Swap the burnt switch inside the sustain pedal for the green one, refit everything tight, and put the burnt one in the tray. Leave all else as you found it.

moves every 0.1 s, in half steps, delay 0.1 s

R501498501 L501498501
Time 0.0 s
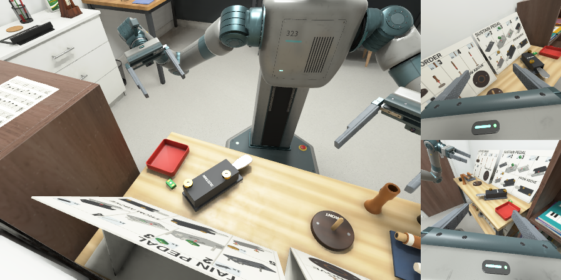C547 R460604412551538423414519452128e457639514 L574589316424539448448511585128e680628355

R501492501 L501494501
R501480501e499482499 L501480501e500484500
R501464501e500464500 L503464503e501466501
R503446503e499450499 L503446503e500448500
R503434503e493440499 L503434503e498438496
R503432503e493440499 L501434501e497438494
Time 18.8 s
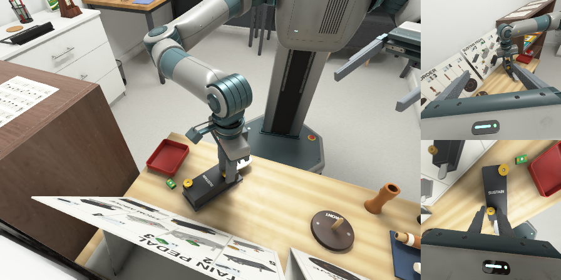C547 R507632341500600501483499599034e465572414 L575567345418539458459511590128e685605372

R500498503500610500500
R501498501500580500500
R501498501500550500500
R501498501501526501466
hold
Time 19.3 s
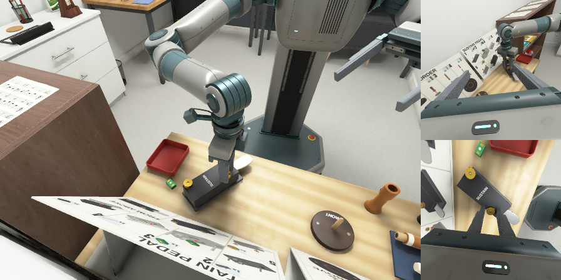C547 R507632341501600500537500593034e465574415 L575567345418539458459511590128e685605372

R501498501500504500500
hold
R500498503500480500500
R500498503500438500500
R500498503500398500500
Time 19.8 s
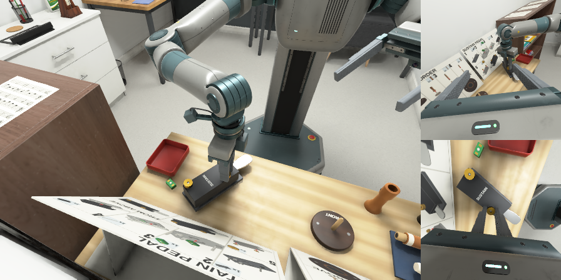C547 R507632341500600501529499596024e466574414 L575567345418539458459511590128e685605371

R500498503500374500500
R500498503500366500500
R501498501500364500500
R501498501500362500500
R501498501500362500500
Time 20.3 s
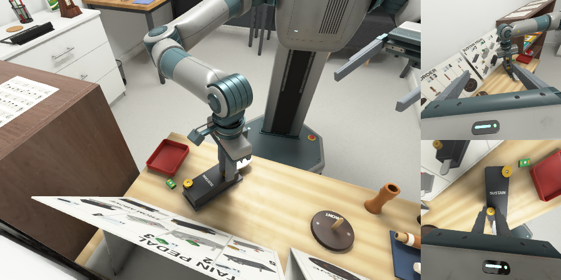C547 R507632341500600501438499579024e465571414 L575567345418539458459511590128e685605372

R500498503500362500500
R500498503500362500500
R500498503500362500500
R501498501500362500500
R501498501501362499500
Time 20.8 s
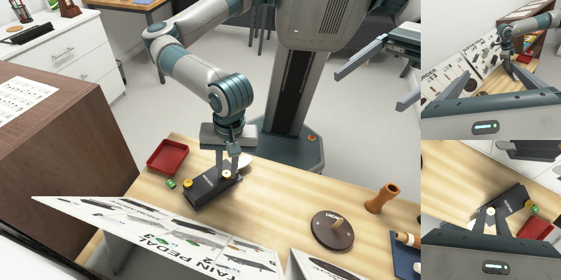C547 R507631341499600500401499490024e464568414 L575567345418539458459511590128e685605372

R501498501501362499500
R501498501501362499500
R501498501501364499500
R501498501501364499500
R501498501501362499500
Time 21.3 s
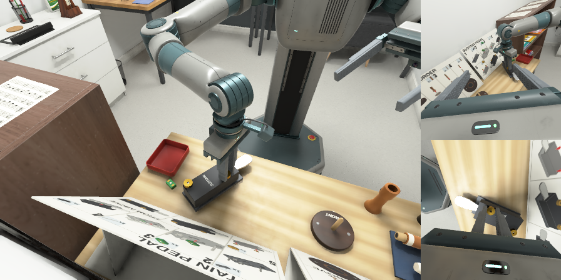C547 R507631341499600500455499411024e464566414 L575567345418539458459511590128e685605372

R501498501501362499500
R501498501501362499500
R501498501501362499500
R501498501500362500500
R501498501500362500500
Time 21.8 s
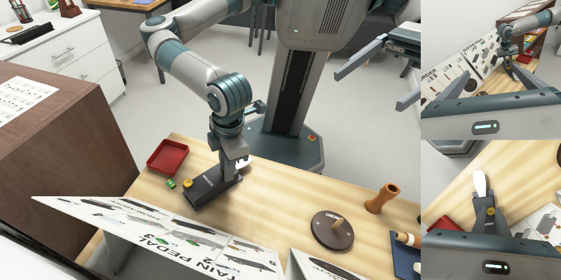C547 R507631341500600500552500415024e464565414 L575567345418539458459511590128e685605372

R501498501500362500500
R501498501500362500500
R501498501500362500500
R501498501500384500500
R501498501500426500500
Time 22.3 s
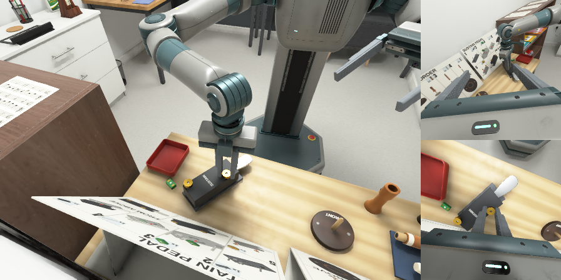C547 R507631341500600500600500496024e464563414 L575567345418539458459511590128e685605372

R501498501500464500500
hold
hold
hold
R501498501500500500510
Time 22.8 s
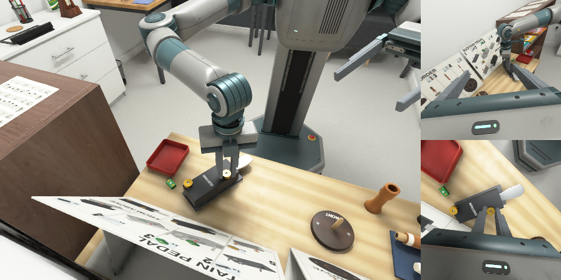C547 R507631341500600500599500511024e464563414 L575567345418539458459511590128e685605371

hold
hold
R500498503
R500498503500506500500
R500498503500542500500
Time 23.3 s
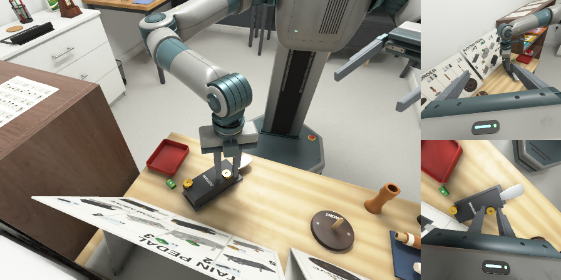C547 R508631341500600500599500511034e464563414 L575567345418539458459511590128e685605372

R500498503500586500500e501498499
R500498503500620500500
R500498503500636500500
R501498501500642500500
R501498501500642500500
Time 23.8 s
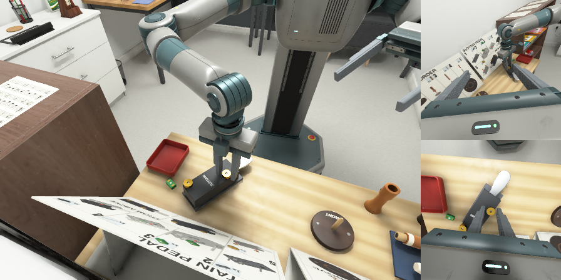C547 R507631341500600500583500445034e463563414 L575567345418539458459511590128e685605371

R501498501500642500500
R500498500500642500500
R499496501500642500500
R500498503500642500500
R500498503500642500500
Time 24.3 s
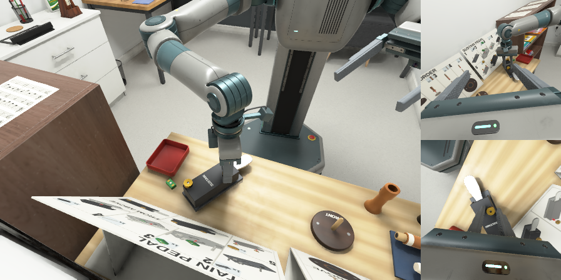C547 R507631341500600500484500401034e464565414 L575567345418539458459511590128e684605371

R501498501500642500500
R501498501500642500500
R501498501500642500500
R500498503500642503500
R500498503500642503500
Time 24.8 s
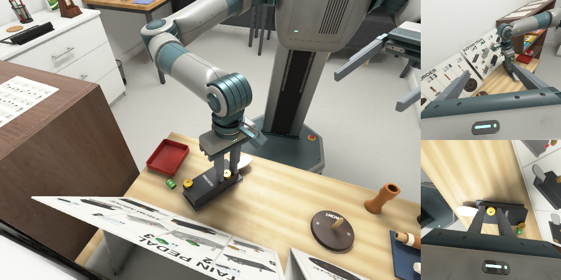C547 R507631341500600500411500454034e464567414 L575567345418539458459511590128e685605371

R500498503500642500500
R500498503500642500500
R499498501500642500500
R499498501500642500500
R501498501499642501500
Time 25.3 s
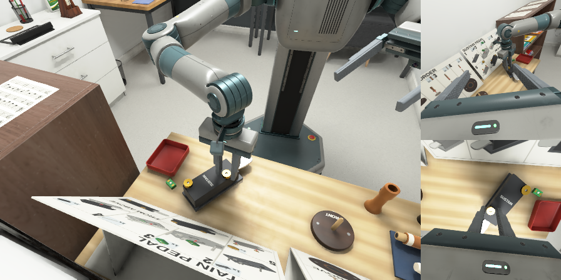C547 R507631341500600500416500554034e465570414 L575567345418539458459511590128e685605371

R501498501500642500500
R503498503501642501500e507508495
R501498501501640501500
R501498501500622500500
R501498501500596500500
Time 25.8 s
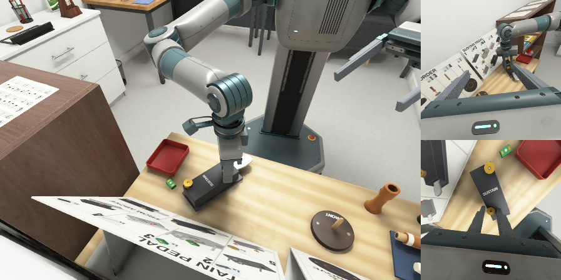C547 R507631341500600501502499600034e465572414 L575567345418539458459511590128e684605371

R500498503500564500500
R500498503500538500466
hold
hold
hold
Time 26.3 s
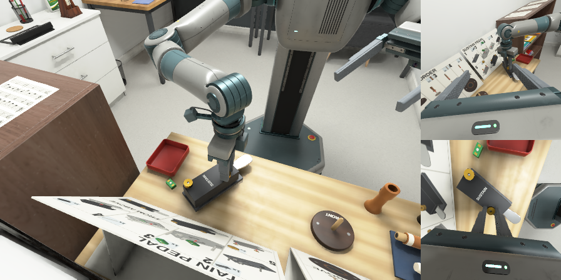C547 R507631341500600500540500592024e465573414 L575567345418539458459511590128e684605371

R500498503500496500500
R500498503500460500500
R500498503500416500500
R500498503500382500500
R500498503500368500500
